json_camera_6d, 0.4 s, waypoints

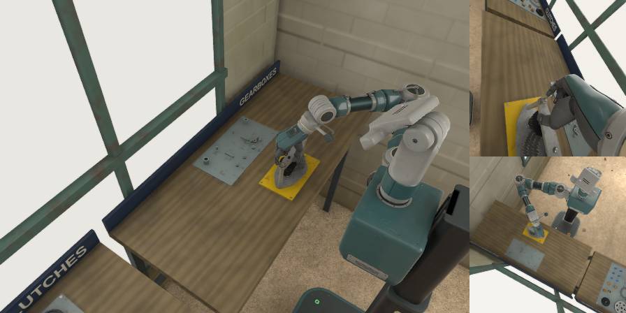R 180 14 1285, -1 68 73, -96 19 -19, 28, tips 15 17 124, 15 78 126, 7 43 74, -10 41 66, -21 39 60. Base. Camera 1091, 0 -68 -73
{"arm": {"position": [0.180, 0.014, 1.285], "rotation": [0.267, 0.704, -0.658, -0.964, 0.188, -0.190], "gripper": 0.028, "thumb": [0.015, 0.017, 0.124], "index": [0.015, 0.078, 0.126], "middle": [0.007, 0.043, 0.074], "ring": [-0.010, 0.041, 0.066], "little": [-0.021, 0.039, 0.060]}, "base": [0.000, 0.000, 0.000]}

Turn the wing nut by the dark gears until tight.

{"arm": {"position": [0.188, 0.000, 1.297], "rotation": [0.268, 0.707, -0.654, -0.963, 0.191, -0.189], "gripper": 0.030, "thumb": [0.016, 0.018, 0.124], "index": [0.014, 0.078, 0.125], "middle": [0.007, 0.044, 0.073], "ring": [-0.010, 0.041, 0.066], "little": [-0.021, 0.039, 0.060]}, "base": [0.000, 0.000, 0.000]}
